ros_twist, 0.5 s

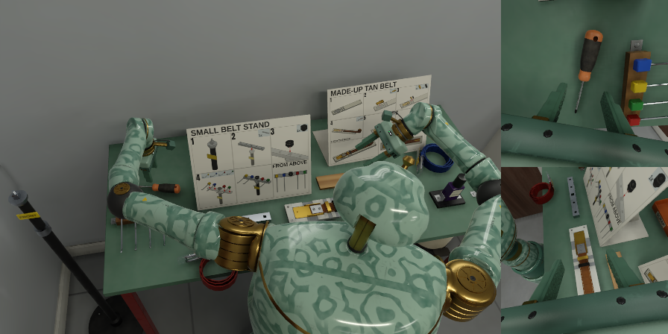R 511 -59 256, -27 65 -71, 92 39 0, 65. L 395 631 106, 0 0 -100, -99 -11 0, 52. Base. Camera -340 147 1188, 61 11 -79, 21 -98 3

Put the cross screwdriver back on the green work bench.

right_twist: {linear: {x: 0.000, y: 0.000, z: 0.000}, angular: {x: 0.00, y: 0.00, z: 0.00}}
right_gripper: {position: 0.065}
left_twist: {linear: {x: 0.001, y: 0.000, z: 0.060}, angular: {x: 0.00, y: 0.00, z: 0.00}}
left_gripper: {position: 0.052}
cmd_vel: {linear: {x: 0.000, y: 0.000}, angular: {z: 0.000}}
